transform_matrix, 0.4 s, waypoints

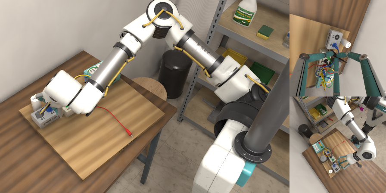R 644 70 991, 53 -24 -81, 75 -30 58, 11, tips 0 -22 200, 7 -1 197, -7 -2 196. Camera 64 488 1807, 30 -60 -74, -81 -57 13
matrix: 0.384 0.754 0.533 0.644 0.923 -0.303 -0.237 0.070 -0.017 0.583 -0.812 0.991; gripper: 0.011; thumb: 0.000 -0.022 0.200; index: 0.007 -0.001 0.197; middle: -0.007 -0.002 0.196

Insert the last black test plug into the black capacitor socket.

matrix: 0.400 0.621 0.674 0.701 0.917 -0.276 -0.289 0.091 0.006 0.733 -0.680 0.947; gripper: 0.017; thumb: 0.000 -0.022 0.199; index: -0.011 -0.003 0.190; middle: 0.011 -0.003 0.189
